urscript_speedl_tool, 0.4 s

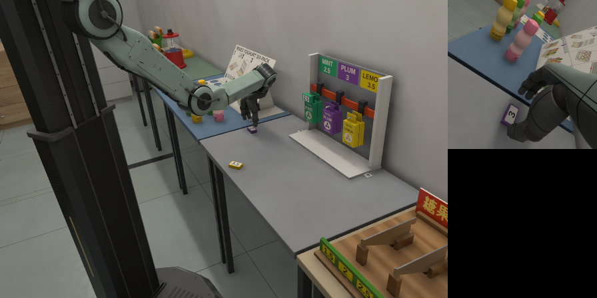R 56 657 1436, 0 100 0, -36 0 93, 66, tips 19 14 149, 31 99 150, 8 99 150, -13 49 80. Base. Camera 715, -5 48 87, 100 10 0

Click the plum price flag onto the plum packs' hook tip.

speedl(in_tool([-0.001, 0.000, 0.048, 0.00, 0.00, 0.02]), a=5)
rq_move(121)
set_thumb([0.000, 0.014, 0.000])
set_index([0.000, -0.008, 0.000])
set_middle([0.000, -0.009, 0.000])
set_ring([0.000, 0.000, 0.000])
set_base([0.000, 0.000, 0.000])
